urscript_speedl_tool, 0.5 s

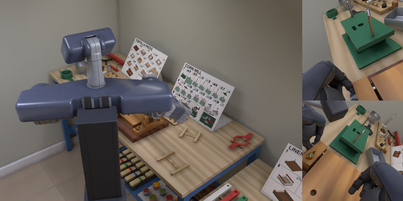R -83 1043 1579, -1 100 -1, -60 0 80, 7, tips 15 31 124, 15 63 125, 7 44 74, -10 40 66, -21 39 60. L -264 1119 1580, 23 96 17, 61 0 -80, 4, tips 14 -33 124, 16 -60 125, 7 -45 63, -10 -43 56, -22 -42 51. Base. Camera 1172, 1 54 84, 100 -1 0

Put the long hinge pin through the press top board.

speedl(in_tool([0.000, 0.000, 0.000, 0.00, 0.00, 0.00]), a=5) # right
rq_move(235) # right
set_thumb([0.000, 0.000, 0.000]) # right
set_index([0.000, 0.000, 0.000]) # right
set_middle([0.000, 0.000, 0.000]) # right
set_ring([0.000, 0.000, 0.000]) # right
set_little([0.000, 0.000, 0.000]) # right
speedl(in_tool([0.004, 0.003, 0.000, 0.00, 0.02, 0.01]), a=5) # left
rq_move(234) # left
set_thumb([-0.005, 0.032, 0.008]) # left
set_index([-0.004, -0.034, 0.010]) # left
set_middle([0.000, 0.000, 0.000]) # left
set_ring([0.000, 0.000, 0.000]) # left
set_little([0.000, 0.000, 0.000]) # left
set_base([0.000, 0.000, 0.000])
